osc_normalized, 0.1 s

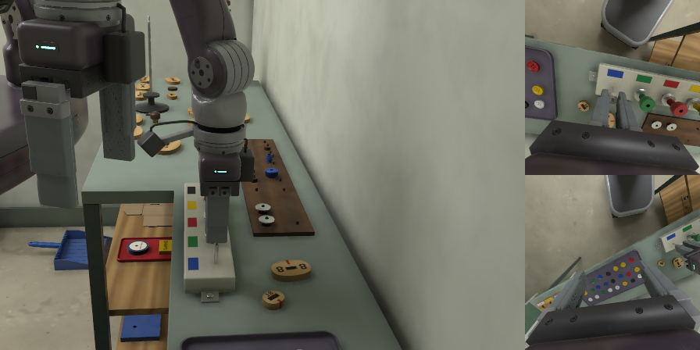R 353 -216 264, 0 0 -100, 0 100 0, 94. L 396 28 81, -1 0 -100, -33 94 1, 17. Base. Camera 572 -602 442, -17 91 -39, 98 20 5

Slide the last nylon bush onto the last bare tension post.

[0.000, 0.000, 0.000, 0.000, 0.000, 0.000, -1.00, 0.001, 0.005, -0.020, 0.000, 0.000, 0.000, 0.74, 0.000, 0.000, 0.000]
